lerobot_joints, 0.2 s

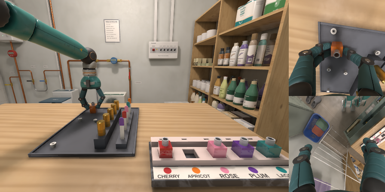R joints 156 -14 116 111 50 98 26, 329 -270 377, 0 0 -100, 0 100 0, 126, tips 0 -75 146, 12 74 147, -12 74 147. L joints 62 92 -76 64 -71 71 -55, 396 651 41, 0 1 -100, 77 -63 -1, 29, tips 0 23 146, 12 -23 146, -12 -23 146. Torso joints 482. Base. Head 45 14. Camera 174 66 237, 68 69 -25, 71 -70 0
{"right_j1.pos": 156.0, "right_j2.pos": -13.5, "right_j3.pos": 115.8, "right_j4.pos": 111.5, "right_j5.pos": 49.6, "right_j6.pos": 98.4, "right_j7.pos": 26.5, "right_grip.pos": 100, "right_thumb_x.pos": 0.0, "right_thumb_y.pos": -74.9, "right_thumb_z.pos": 145.6, "right_index_x.pos": 11.5, "right_index_y.pos": 73.7, "right_index_z.pos": 146.7, "right_middle_x.pos": -11.5, "right_middle_y.pos": 73.7, "right_middle_z.pos": 146.7, "left_j1.pos": 61.7, "left_j2.pos": 92.3, "left_j3.pos": -76.3, "left_j4.pos": 64.5, "left_j5.pos": -71.4, "left_j6.pos": 70.7, "left_j7.pos": -55.2, "left_grip.pos": 23, "left_thumb_x.pos": 0.0, "left_thumb_y.pos": 23.3, "left_thumb_z.pos": 145.7, "left_index_x.pos": 11.5, "left_index_y.pos": -22.9, "left_index_z.pos": 146.4, "left_middle_x.pos": -11.5, "left_middle_y.pos": -22.6, "left_middle_z.pos": 146.4, "t1.pos": 481.7, "forward.pos": 0.0, "left.pos": 0.0, "turn_left.pos": 0.0, "pan.pos": 45.4, "tilt.pos": 14.3}

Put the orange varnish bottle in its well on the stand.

{"right_j1.pos": 156.0, "right_j2.pos": -13.5, "right_j3.pos": 115.8, "right_j4.pos": 111.5, "right_j5.pos": 49.6, "right_j6.pos": 98.4, "right_j7.pos": 26.5, "right_grip.pos": 100, "right_thumb_x.pos": 0.0, "right_thumb_y.pos": -74.9, "right_thumb_z.pos": 145.6, "right_index_x.pos": 11.5, "right_index_y.pos": 73.6, "right_index_z.pos": 146.8, "right_middle_x.pos": -11.5, "right_middle_y.pos": 73.6, "right_middle_z.pos": 146.8, "left_j1.pos": 61.8, "left_j2.pos": 92.3, "left_j3.pos": -76.3, "left_j4.pos": 64.5, "left_j5.pos": -71.4, "left_j6.pos": 70.7, "left_j7.pos": -55.2, "left_grip.pos": 8, "left_thumb_x.pos": 0.0, "left_thumb_y.pos": 16.5, "left_thumb_z.pos": 145.7, "left_index_x.pos": 11.5, "left_index_y.pos": -18.4, "left_index_z.pos": 146.4, "left_middle_x.pos": -11.5, "left_middle_y.pos": -17.1, "left_middle_z.pos": 146.4, "t1.pos": 481.7, "forward.pos": -0.1, "left.pos": 0.1, "turn_left.pos": 0.0, "pan.pos": 45.2, "tilt.pos": 14.3}
